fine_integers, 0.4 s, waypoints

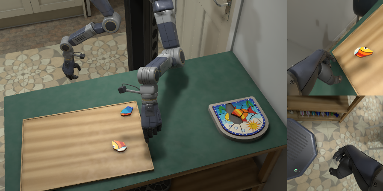R 171 -294 544, -56 0 -83, 83 0 -56, 32, tips 15 23 124, 21 70 125, 4 70 125, -12 70 122, -28 73 109. L 589 417 885, 0 0 -100, -85 -53 0, 36, tips 15 -12 125, 15 -82 125, 6 -44 74, -10 -40 66, -21 -39 60. Base. Camera 1293 812 1984, -59 -34 -74, -48 87 -2
17122,-29433,54437,-18844,-18785,5829,3154,1497,2328,12424,2095,6992,12547,407,6971,12538,-1244,7006,12177,-2762,7263,10936,58873,41747,88490,-27487,15196,61,3556,1493,-1209,12464,1497,-8150,12547,608,-4379,7406,-972,-4037,6565,-2143,-3896,5989,0,0,0

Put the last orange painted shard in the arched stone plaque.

17124,-29432,54441,-18851,-18787,5831,3147,1503,2273,12445,2092,6998,12545,407,6965,12540,-1246,7000,12180,-2754,7248,10935,66366,33147,87502,-23573,20806,-97,3588,1508,-1217,12483,1500,-8179,12547,605,-4380,7416,-979,-4109,6494,-2122,-3890,5937,9,-7,3
